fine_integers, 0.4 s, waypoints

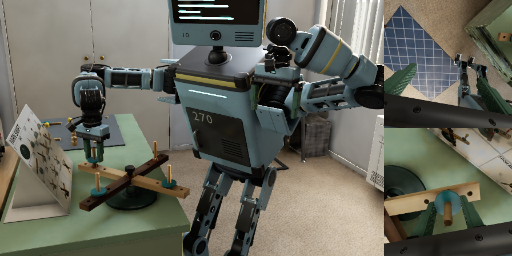R 489 -241 120, 1 0 -100, 21 -98 1, 43. L 320 351 368, 0 -1 -100, 0 -100 1, 110. Base. Camera 1241 805 643, -74 -59 -31, -63 78 1
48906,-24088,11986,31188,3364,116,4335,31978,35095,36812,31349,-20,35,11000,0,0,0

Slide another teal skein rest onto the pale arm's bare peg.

48892,-24102,10636,31233,3376,210,6035,31953,35109,36840,31348,-19,37,11000,1,1,0
